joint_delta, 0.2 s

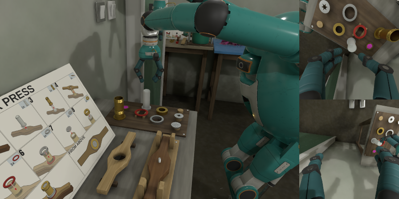R joints 124 62 -77 85 -70 102 143, 524 -174 295, 0 0 -100, 0 100 0, 126, tips 0 -75 146, 12 74 147, -12 74 147. L joints 121 36 -92 73 -71 80 78, 554 16 142, 0 -1 -100, 95 32 0, 39, tips 0 31 145, 12 -25 146, -12 -25 146. Torso joints 433. Camera 518 863 473, 3 -89 -45, -100 -5 2

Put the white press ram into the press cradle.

R500500500500500501500500 L498501499503498496509497t500496500i500501500m500501500
